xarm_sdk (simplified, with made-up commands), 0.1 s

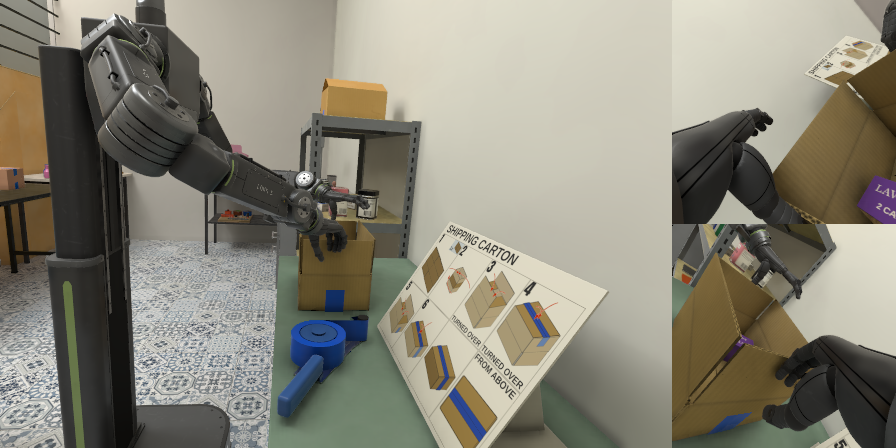R 485 -133 927, 23 28 -93, 60 71 36, 30, tips 12 18 105, 18 60 106, 3 61 105, -11 61 102, -23 63 92. L 575 128 958, 42 -35 -84, -65 54 -54, 81, tips 13 31 88, 18 -110 90, 3 -111 91, -10 -111 88, -26 -105 70. Base. Camera 397 -970 1165, 12 97 -20, 99 -11 6
right.set_servo_cartesian([484.9, -133.4, 927.0, 158.9, -0.1, 139.9])
right.set_gripper_position(318)
right.move_thumb(12.4, 17.9, 104.8)
right.move_index(18.0, 60.3, 105.6)
right.move_middle(3.3, 61.0, 105.4)
right.move_ring(-10.6, 61.2, 101.9)
right.move_little(-22.9, 62.7, 91.8)
left.set_servo_cartesian([575.4, 127.8, 958.4, -147.1, -0.1, -129.8])
left.set_gripper_position(850)
left.move_thumb(12.8, 31.2, 88.5)
left.move_index(17.6, -110.0, 89.8)
left.move_middle(3.4, -110.6, 90.9)
left.move_ring(-10.3, -110.8, 87.9)
left.move_little(-25.8, -105.3, 69.7)
base.move(0.0, 0.0, 0.0)

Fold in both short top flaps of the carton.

right.set_servo_cartesian([485.7, -101.7, 923.4, 165.5, 0.1, 143.2])
right.set_gripper_position(324)
right.move_thumb(13.1, 17.0, 104.4)
right.move_index(18.0, 60.5, 105.6)
right.move_middle(3.2, 61.5, 105.4)
right.move_ring(-10.6, 61.1, 101.9)
right.move_little(-22.9, 62.9, 91.8)
left.set_servo_cartesian([566.6, 89.1, 953.2, -148.3, 0.0, -140.0])
left.move_thumb(13.1, 31.2, 88.5)
left.move_index(17.5, -109.9, 90.1)
left.move_middle(3.4, -109.9, 91.5)
left.move_ring(-10.8, -111.5, 87.1)
left.move_little(-25.6, -105.5, 69.7)
